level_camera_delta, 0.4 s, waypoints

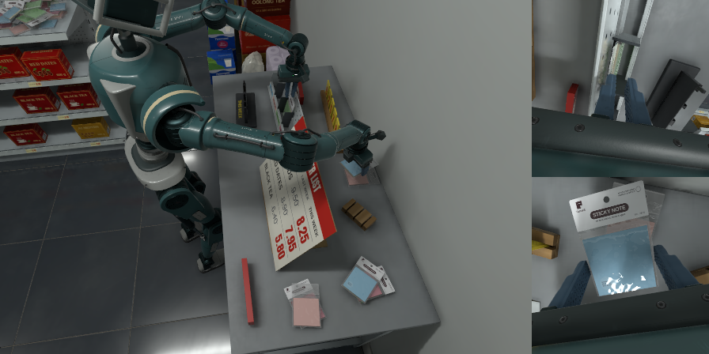R 328 905 681, 22 97 14, 52 0 -86, 82. L 95 824 969, -7 100 -1, -99 -7 -14, 13. Base. Camera 993, 0 82 57, 100 0 0

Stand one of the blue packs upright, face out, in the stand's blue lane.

R483479518510487502486 L490479495499507498500
